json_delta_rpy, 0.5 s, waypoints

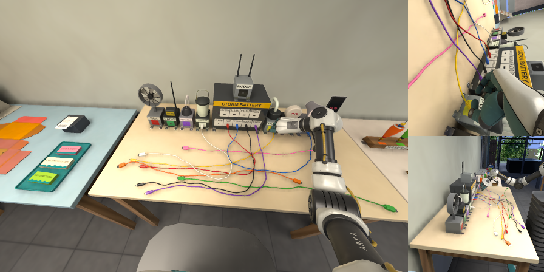R 628 -337 66, 61 -1 -79, 1 100 0, 5, tips 17 33 106, 18 61 108, 6 44 74, -10 41 66, -22 39 60. Base. Camera 95 2 582, 67 6 -74, 8 -100 -1

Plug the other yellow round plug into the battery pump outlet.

{"arm": {"position": {"x": -21.3, "y": 7.4, "z": 5.0}, "rotation": {"roll": 0.0, "pitch": 4.3, "yaw": -6.3}, "grip": 0.09, "thumb": {"thumb_x": 0.0, "thumb_y": -3.0, "thumb_z": 0.0}, "index": {"index_x": -1.0, "index_y": 2.0, "index_z": 0.0}, "middle": {"middle_x": -0.1, "middle_y": -0.6, "middle_z": -0.2}, "little": {"little_x": 0.2, "little_y": 0.4, "little_z": -0.7}}, "base": {"forward": 0.0, "left": 0.1, "turn_left": 0.0}}
